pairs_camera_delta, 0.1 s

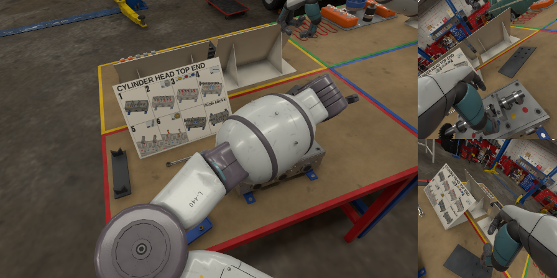R 290 -345 807, 10 67 73, -74 -44 51, 13, tips 24 35 134, 26 82 135, 9 55 92. L 239 -23 760, 10 66 74, 36 67 -65, 61, tips 21 -2 154, 21 -114 155, 8 -54 93. Base. Camera 752, -9 -67 -73

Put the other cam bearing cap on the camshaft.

R: position x=+0 y=+0 z=+0 grip=+1 thumb thumb_x=+0 thumb_y=+0 thumb_z=+0 index index_x=+0 index_y=+1 index_z=+0 middle middle_x=+0 middle_y=+0 middle_z=+0 | L: position x=-26 y=-1 z=-20 rotation rx=-1.0 ry=-3.8 rz=-4.5 grip=-1 thumb thumb_x=+0 thumb_y=+1 thumb_z=+0 index index_x=+0 index_y=+0 index_z=+0 middle middle_x=+0 middle_y=+0 middle_z=+0 | base forward=+0 left=+0 turn_left=+0.0
